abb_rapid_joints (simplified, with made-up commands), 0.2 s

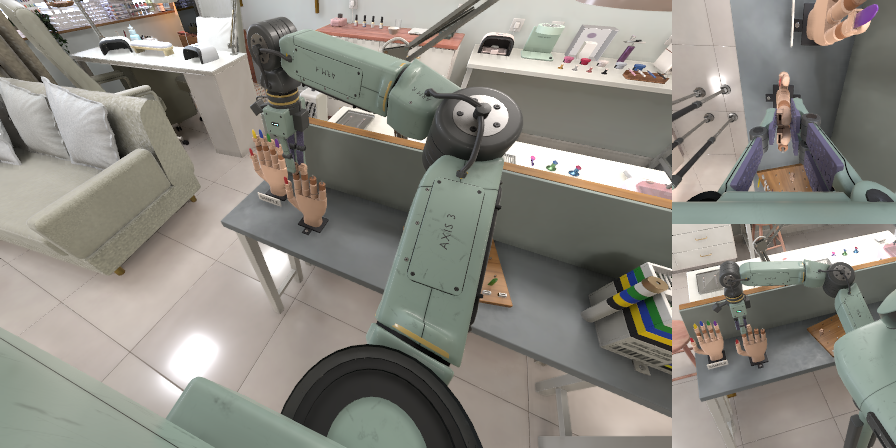R joints 11 113 -85 85 -68 97 -10, 673 309 210, 1 -1 -100, 100 -6 1, 16. Torso joints 619. Base. Camera 226 26 566, 62 23 -75, 35 -93 0
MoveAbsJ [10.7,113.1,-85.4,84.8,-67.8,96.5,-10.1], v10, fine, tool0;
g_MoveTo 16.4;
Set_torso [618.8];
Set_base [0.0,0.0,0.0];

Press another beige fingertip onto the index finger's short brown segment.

MoveAbsJ [11.0,111.9,-86.2,85.6,-68.3,95.3,-9.6], v50, fine, tool0;
g_MoveTo 8.0;
Set_torso [617.4];
